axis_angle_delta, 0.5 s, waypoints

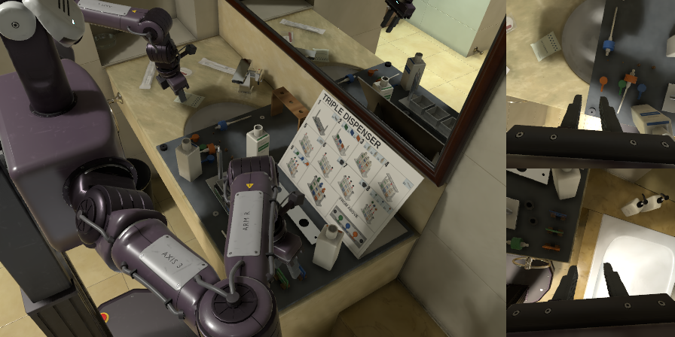R 365 -321 253, 23 -20 -95, 31 -91 27, 40. L 419 384 223, 23 19 -95, 11 -98 -17, 27. Base. Camera 58 -693 1080, 35 58 -73, 87 -50 1

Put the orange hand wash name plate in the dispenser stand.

right position: -0.6 -0.3 0.1; rotation: 0.40 -0.92 0.01 0.3
left position: -0.5 -0.3 0.4; rotation: 0.39 -0.92 0.04 0.4
base: 2.7 2.4 0.0
